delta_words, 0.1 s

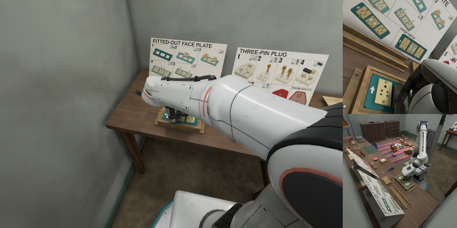R 34 563 460, 8 99 -8, 57 3 82, 0, tips 23 56 154, 26 75 157, 10 62 98, -14 58 86, -31 57 78. Base. Camera 606, 0 75 66, 100 0 0

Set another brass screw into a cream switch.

R right 2 down 4 near 2 tipaway 0t501502500i500499500m500500500r500500500l501500501 B500500500
